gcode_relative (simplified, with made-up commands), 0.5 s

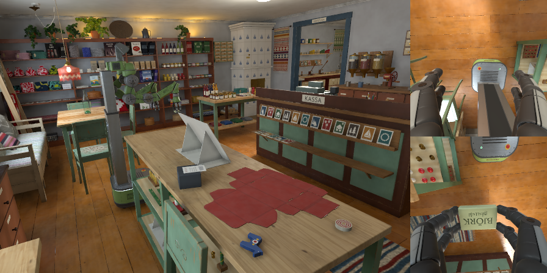R 507 -168 111, 1 0 -100, 1 100 0, 65, tips 18 -42 147, 18 39 147, -18 40 146, -18 -41 147. L 360 143 105, 0 0 -100, 0 -100 0, 126, tips 18 74 147, 18 -74 147, -18 -74 147, -18 74 147. Base. Camera -317 -2671 607, 39 87 -29, 91 -42 -5

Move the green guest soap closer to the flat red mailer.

T1 G91 G1 X-1.3 Y-1.0 Z0.5 A0.0 B0.0 C0.0 S50.7
T2 G91 G1 X-1.3 Y-1.0 Z0.6
M100 (base) 18.0 5.8 -1.0
